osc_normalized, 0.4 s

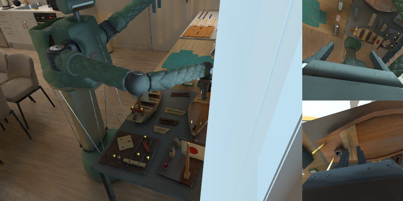R 862 107 95, 0 0 -100, 2 -100 0, 24. L 523 199 622, 0 0 -100, 14 -99 0, 110. Camera 1043 -1044 907, -36 73 -58, 92 39 -8

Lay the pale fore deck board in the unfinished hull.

[-0.014, -0.410, 0.249, 0.000, 0.000, 0.000, 0.57, -0.001, -0.003, 0.001, 0.000, 0.000, 0.000, -1.00]
